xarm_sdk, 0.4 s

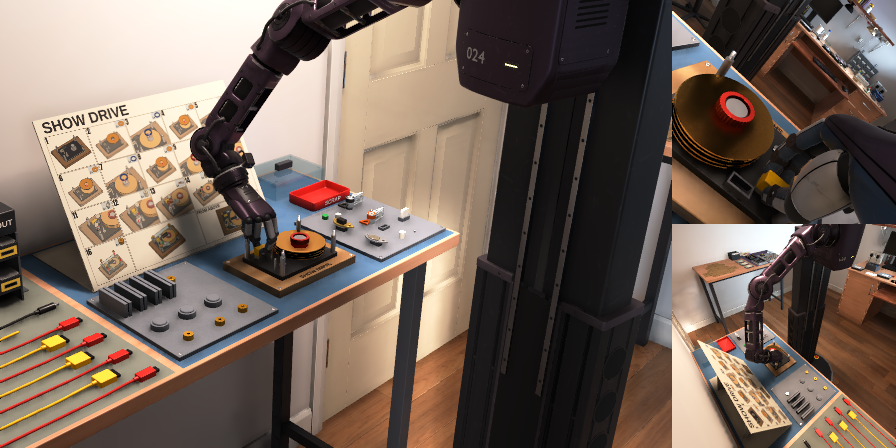R 193 -420 44, -2 10 -100, -17 98 10, 6, tips 15 30 104, 23 49 105, 7 49 105, -9 36 47, -18 35 43. Base. Camera 1024 763 754, -59 -69 -41, -78 63 6
arm.set_servo_cartesian([192.6, -420.2, 43.9, 174.4, 0.0, -170.0])
arm.set_gripper_position(67)
arm.move_thumb(14.9, 29.9, 103.9)
arm.move_index(23.5, 48.9, 105.4)
arm.move_middle(7.1, 48.8, 104.9)
arm.move_ring(-8.5, 35.8, 47.2)
arm.move_little(-18.3, 34.7, 43.3)
base.move(0.0, 0.0, 0.0)

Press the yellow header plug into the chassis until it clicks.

arm.set_servo_cartesian([190.0, -420.8, 46.0, 174.4, -0.2, -169.7])
arm.set_gripper_position(0)
arm.move_thumb(19.0, 66.4, 82.0)
arm.move_index(16.3, 30.7, 96.2)
arm.move_middle(3.4, 30.6, 95.1)
arm.move_ring(-8.7, 35.5, 46.8)
arm.move_little(-17.9, 34.7, 43.4)
base.move(0.0, -0.1, 0.0)
